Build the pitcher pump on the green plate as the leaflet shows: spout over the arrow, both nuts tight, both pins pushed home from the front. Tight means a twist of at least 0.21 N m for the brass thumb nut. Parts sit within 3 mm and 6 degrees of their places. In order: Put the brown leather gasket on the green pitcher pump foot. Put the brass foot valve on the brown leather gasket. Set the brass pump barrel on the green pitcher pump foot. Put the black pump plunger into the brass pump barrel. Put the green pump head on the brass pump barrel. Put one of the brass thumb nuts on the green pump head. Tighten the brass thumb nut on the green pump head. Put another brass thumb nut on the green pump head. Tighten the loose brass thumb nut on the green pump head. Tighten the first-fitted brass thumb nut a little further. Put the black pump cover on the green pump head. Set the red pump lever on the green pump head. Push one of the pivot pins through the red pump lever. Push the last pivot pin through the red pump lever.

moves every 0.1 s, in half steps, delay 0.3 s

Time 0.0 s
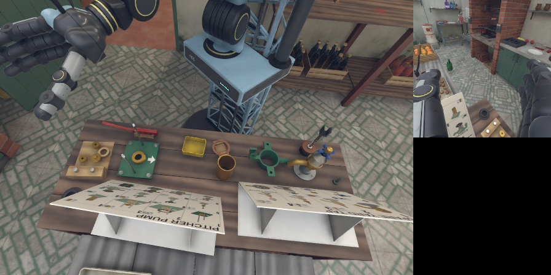C560 R421571318435521427425500566152t500408676i530590678m500590678r470590678e522479435

hold
B498500503
B494500512
B487500525
R504498500 B481499539
B475499551
B470498560
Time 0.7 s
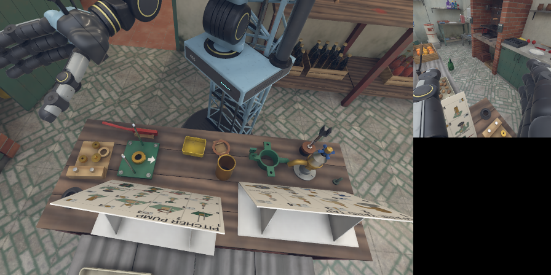C560 R426571316438521425423500564152t500408676i530590678m500590678r470590678e524479436

R502500501 B466498567
B463498573
R503500499 B461497576
B460497579
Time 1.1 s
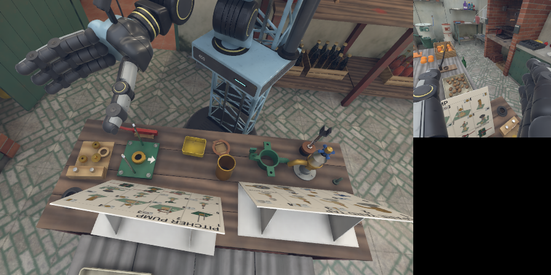C560 R457571308451521416414500551152t500408676i530590678m500590678r470590678e535479442

B461497577
B464497572
R497500501 B467498566
B471498557
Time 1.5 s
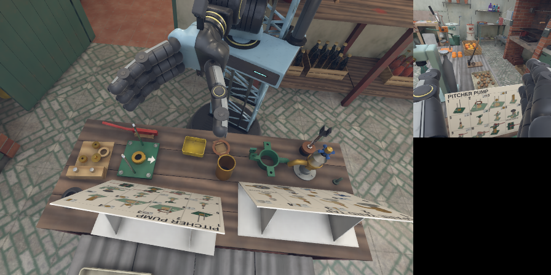C560 R501571305470521407405500531152t500408676i530590678m500590678r470590678e547479452

R497500501 B475499547
B481499536
R496500498 B488499523
hold
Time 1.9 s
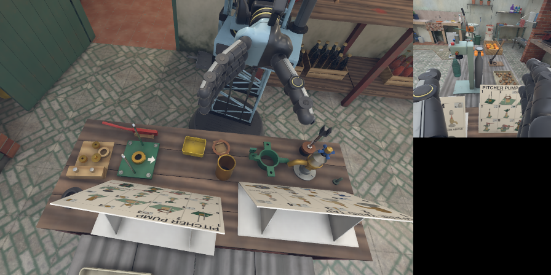C560 R533570310486521403401500515152t500408676i530590678m500590678r470590678e554479462

R495502497
hold
hold
hold
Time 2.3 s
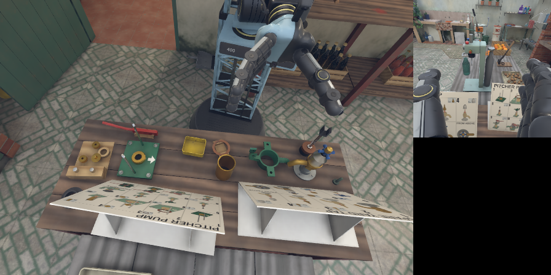C560 R540571312489521403401500511152t500408676i530590678m500590678r470590678e556479465

Ri500502499r500502499 B500500500
Ri500511495r500511495
Ri500517491r500517491
Ri500523487r500523487
Ri500521487r500521487
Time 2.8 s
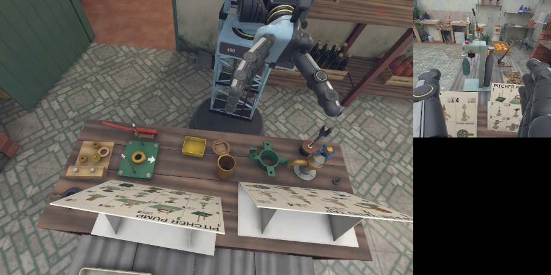C560 R540571312490521403401500511152t500408676i530591678m500590678r470591678e556479465

Ri500518487r500518487
hold
hold
hold
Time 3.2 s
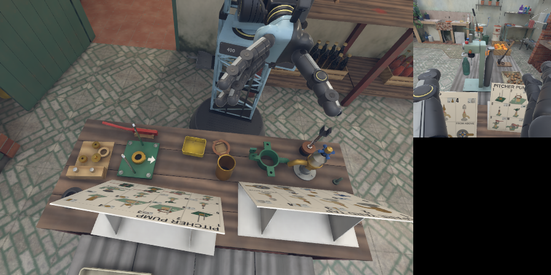C560 R540571312490521403401500511152t500407676i530618663m500590678r470618663e556479465

hold
R498506499503500499500
R496514498506502496500
R492526498510504494500
R492536498513504491500
R489546499517504488500
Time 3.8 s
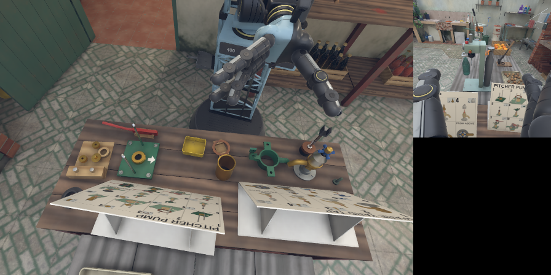C560 R540571312490523403401501511152t500407676i530623659m500590678r470623659e556479465

R487554500520506485500
R483564503526508483500
R482570509529510481500
R482578514532512480500
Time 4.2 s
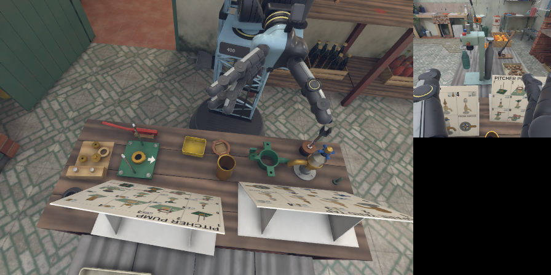C560 R538579311489532406401506514152t500407676i530623659m500590678r470623659e555479461

R482580518535514479500
R482582523537516478500
R483582530539518479500
R484582537539520479500
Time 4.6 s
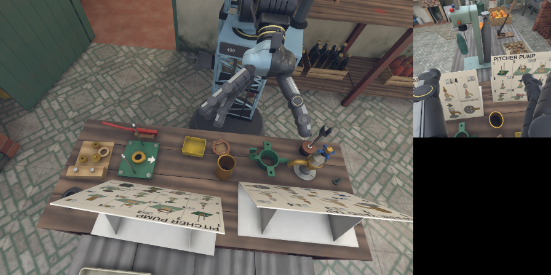C560 R534595314488552415404516524152t500407676i530623659m500590678r470623659e555480455

R486578542539520479500
R486574547541522480500
R487568551540524481500e504508460
R488560552539524483500e500508462
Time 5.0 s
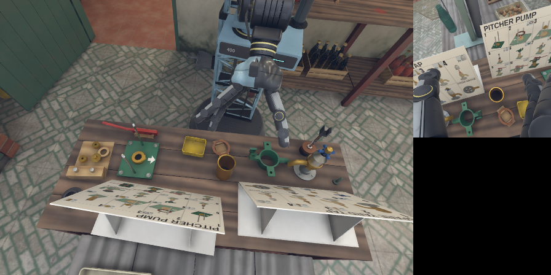C560 R532612320488574433411522541152t500407676i530623658m500590678r470623659e555481448

R487554556538524485500
R494546555536522484500
R497538552535522488500
R496530549532520489500
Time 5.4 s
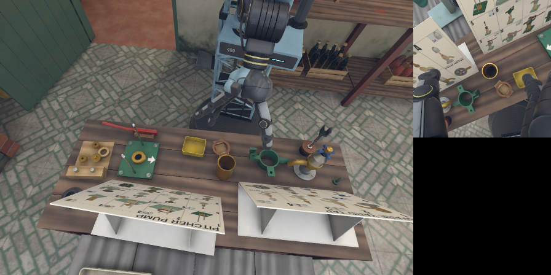C560 R529625331489590457422519560152t500407676i530623658m500590678r470623658e555482440

R496524545528518491500
R497518539525516494500
R500514533522514495500
R500510529518512495500
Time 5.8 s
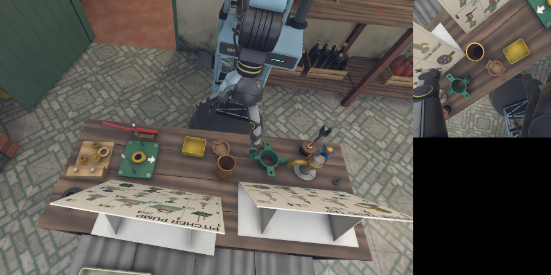C560 R529633342493598480434511574152t500407676i530623658m500590678r470623658e556483435

R499508521512510497500
R500504513508506497500
R501502507505502498500
hold
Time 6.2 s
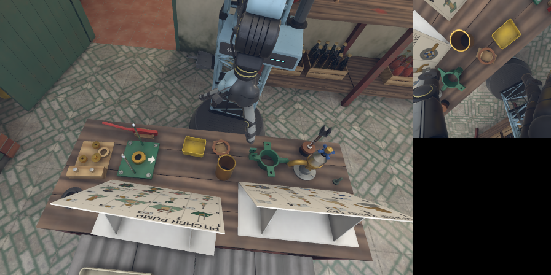C560 R529635349495600494442502581152t500407676i530623658m500590678r470623658e556484431

hold
hold
hold
R500504500t500503500m500497500
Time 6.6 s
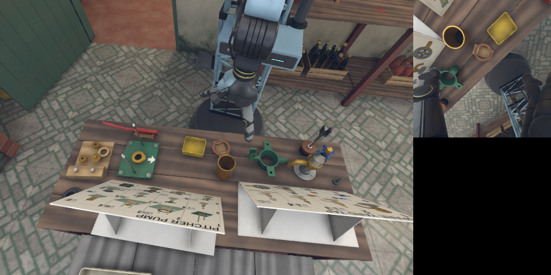C560 R529636351496600497443500582152t500407676i530623658m500590678r470623658e556485430

R500510500t500507500m500494500
R498518499t500509500m500491500
R498526499t500510500m500490500
R497534501t500510499m500490499
R497538501501500498500t500508499m500490499
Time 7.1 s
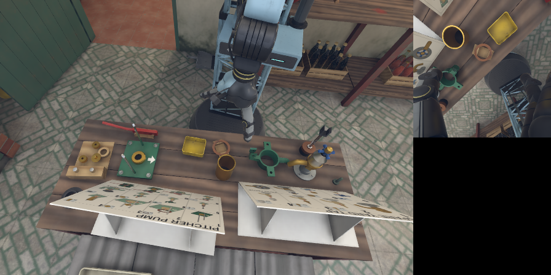C560 R529638350496600497443500582146t500414676i530623658m500584679r470623658e556485429

R497540501501502498500t500507500m500490500
R497540501t500506500m500490500
R497540501t500507500m500489500
R497540501501500498500t500507500m500489500
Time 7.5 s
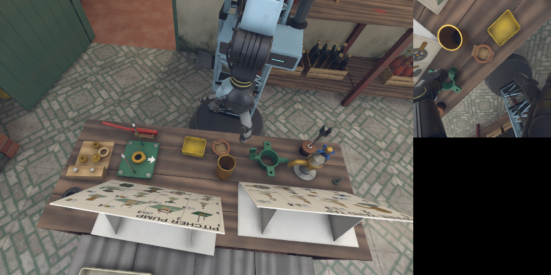C560 R528645351497600498444500583122t500424676i530623658m500570678r470623658e556487422

R498542499t500508500m500495500
R498542499t500508499m500496500
R497540501t500509500
R496540503501500498500t500499500i500501499m500493500r500501499
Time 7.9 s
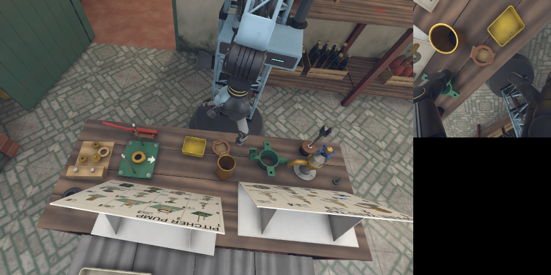C560 R528653350498600498444500583103t500432676i530623658m500558678r470623658e555491415

R497540501t500509501i500498501m500480499r500498501
R498540499501502498500t500500499i500502498m500501500r500502498
R498540499t500504499i500503497r500503497
R497540501i500503497r500503497
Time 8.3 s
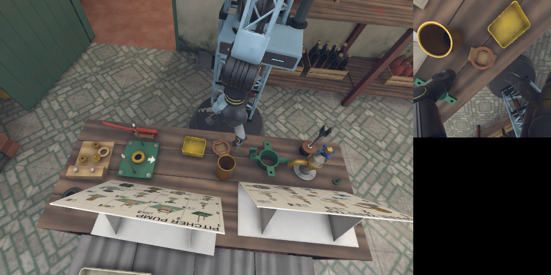C560 R527662351498600499444500583089t500437676i530622660m500550678r470622660e553494408

R498540499501500498500i500505496r500505496
R497540501i500503497r500503497
R496536500
R499530502i500505496r500505496
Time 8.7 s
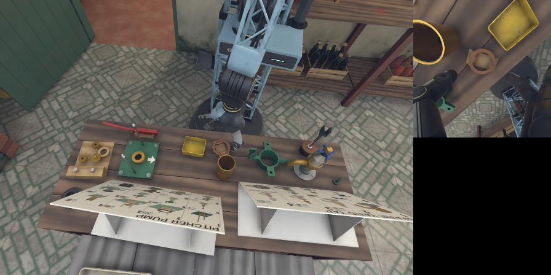C560 R527670351499600500445500583092t500441675i530620661m500556678r470620661e551499400

R500520500i500505496r500505496
R498514499
R498506499
hold
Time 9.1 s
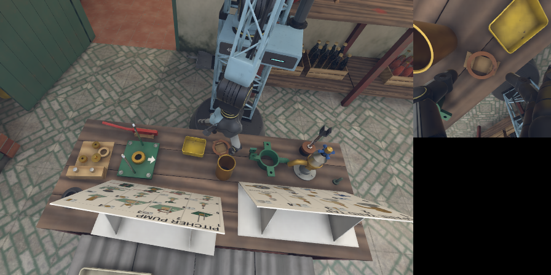C560 R527676351499600500445500583092t500441675i530622659m500556678r470622659e548502395

hold
hold
R500514500501500498500t500501500m500499500
R500528500
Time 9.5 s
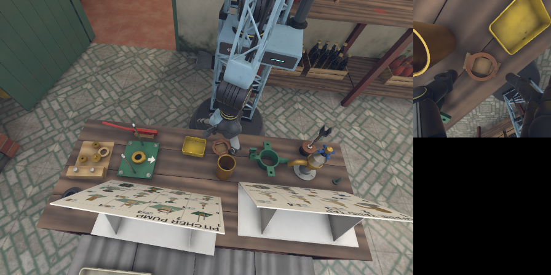C560 R526677351499600500445500583092t500441675i530625657m500556678r470625657e548503395

R500544500
R500546500
R501540503
R500526500
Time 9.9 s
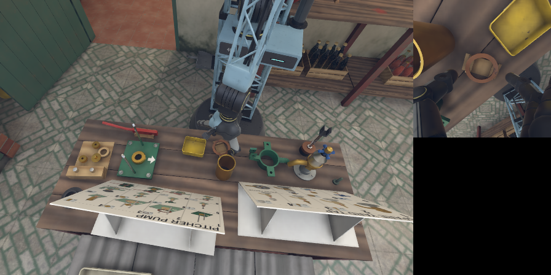C560 R526682350500600500445500583091t500442675i530625657m500556678r470625657e546506391

R500512500
R500504500
hold
R500500500t500502500m500498500
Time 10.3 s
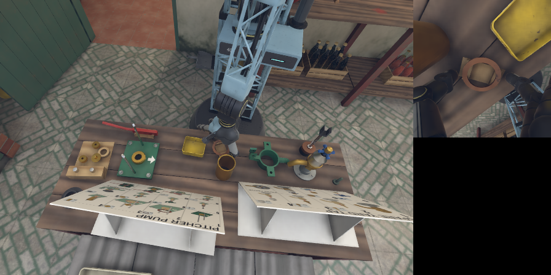C560 R526688351500600500444500583090t500442675i530625657m500556678r470625657e544510386

Rt500506500m500495500
Rt500509500m500491500
Rt500511500m500489500
Rt500506500m500495500
Rt500504500i500499501m500495500r500499501
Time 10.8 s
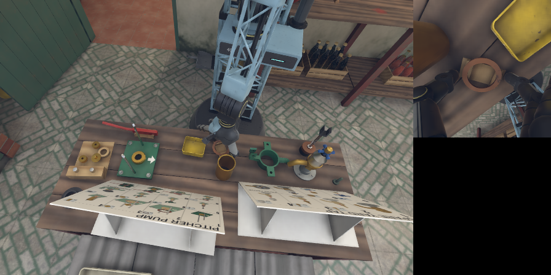C560 R526688351500600500445500583082t500446675i530625657m500551678r470625657e544510386

Rt500506500i500496504m500490499r500496504
Rt500510499i500493506m500484498r500493506
Ri500492507r500492507
Rt500511499i500492506m500483498r500492506
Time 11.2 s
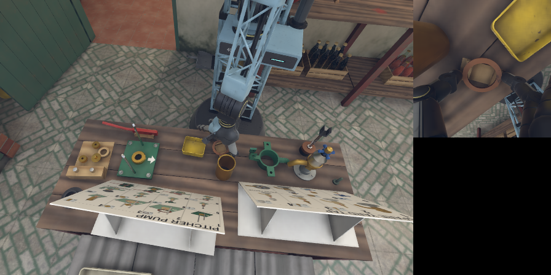C560 R526688351500600500445500583072t500451676i530624658m500546678r470624658e544510386

Ri500492506r500492506
Ri500492506r500492506
Ri500492505r500492505
hold
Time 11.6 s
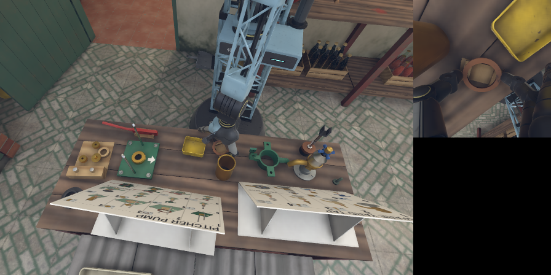C560 R526688351500600500445500583070t500452676i530614666m500546678r470614666e544510386

R500496500
R500490500i500495503r500495503
R500474500i500494503r500494503
R500454500500498500500
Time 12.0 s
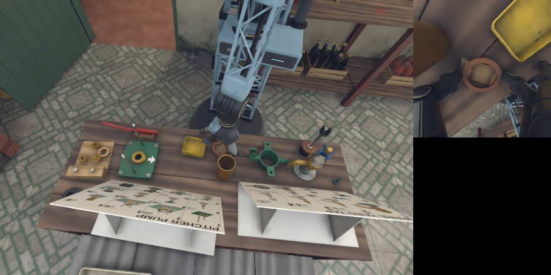C560 R526688350500600500445500583070t500452676i530605671m500546678r470605671e544510386

R497432501500494500500
R491416500500492500500i500496501m500484497r500496501
R475408497500490500500
R458410491500488500500i500496502r500496502
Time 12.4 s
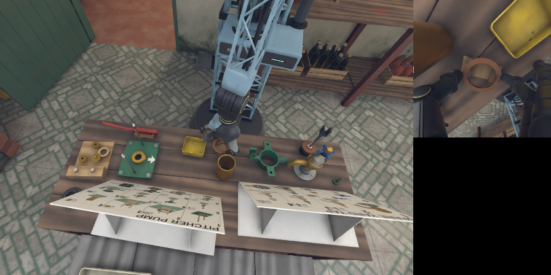C560 R526679350500600500443500582070t500452676i530599674m500545678r470599674e547504393

R437418488503486499500
R420428486503488499500
R408432483502488501500
R406436484500488500500e465490527
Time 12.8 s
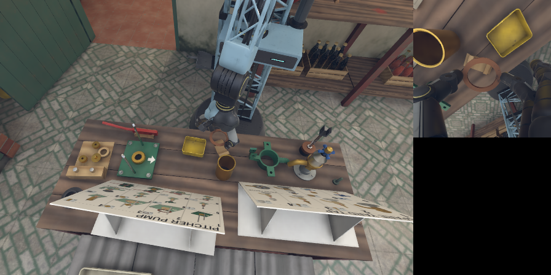C560 R519662349500600500437501577070t500452676i530595676m500545678r470595676e547496406

R404436483500488500500e463492522
R401438484500488500500e465496517
R400446481502486501500e466502506
R400458481501486503500
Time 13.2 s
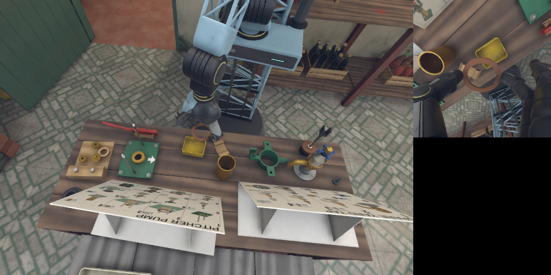C560 R500648346501600500430500572070t500452676i530594677m500545678r470594677e541493412

R393472482499488502500
R389484482500488500500
R387496481500488500500
R386504479500488500500
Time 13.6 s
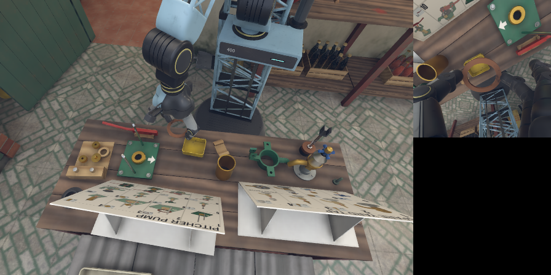C560 R480639342500600500424500565070t500452676i530594677m500545678r470594677e533495412

R391508481499488502500
R398516482499488502500
R416526486499488502500
R436534489499490502500
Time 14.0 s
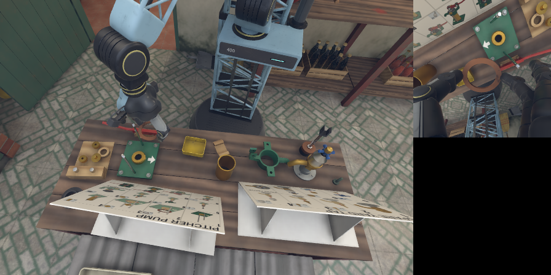C560 R457639338501600501419500558070t500452676i530594677m500545678r470594677e521501405

R461534494499492502500
R482532496499494502500
R495524497
hold
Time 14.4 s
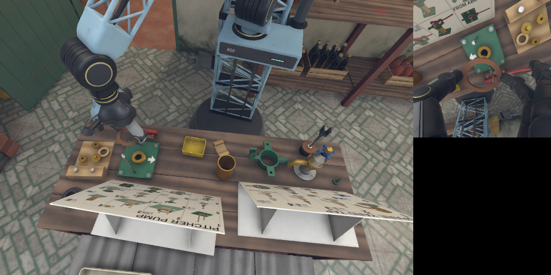C560 R443645336500600501415500552070t500452676i530594677m500545678r470594677e512509400

hold
R502500501
hold
hold
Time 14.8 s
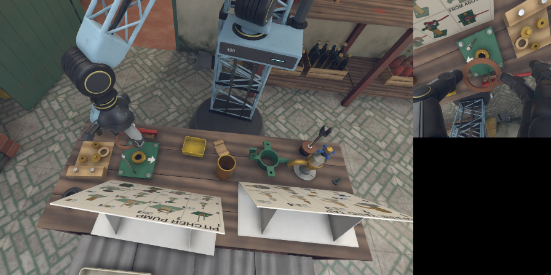C560 R442648335500600500414500551070t500452676i530594677m500545678r470594677e510510399

R499504502
R501512503
R501524503
R501532503
R501542503
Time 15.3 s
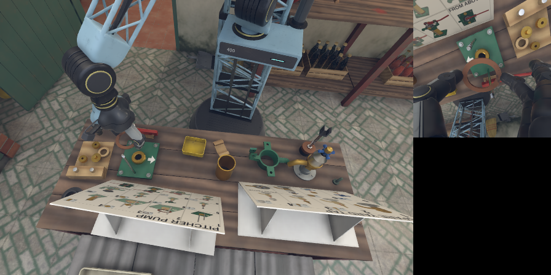C560 R442649335500600500414499551070t500452676i530594677m500545678r470594677e510511399

R501548503
R499552502
R499554502
R500554500
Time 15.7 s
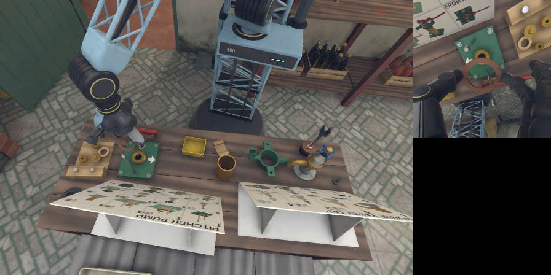C560 R443656336500600501414500551070t500452676i530594677m500545678r470594677e508514396

R502554501
R500554500
R499554502
R500552500e479526488
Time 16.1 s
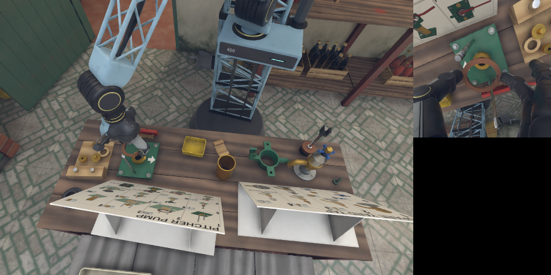C560 R443667336500600501414500551070t500452676i530594677m500545678r470594677e505519392

R500548500
R500542500
R500536500
R502528501
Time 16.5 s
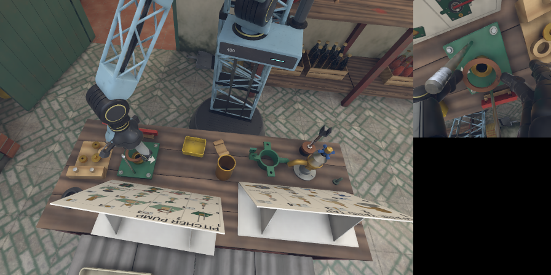C560 R443678336500600501414500551070t500452676i530594677m500545678r470594677e501525389

R500520500
R500512500
R500508500
hold
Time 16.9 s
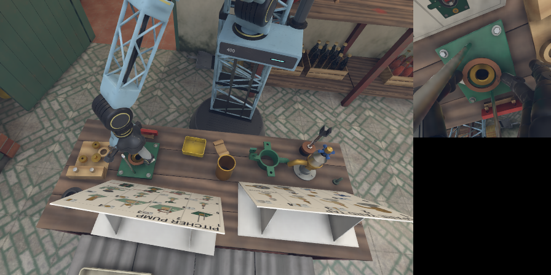C560 R443684336500600501414499551070t500452676i530594677m500545678r470594677e499528387

hold
Rt500508499m500488498
Rt500503500m500496500
Rt500499500m500501500
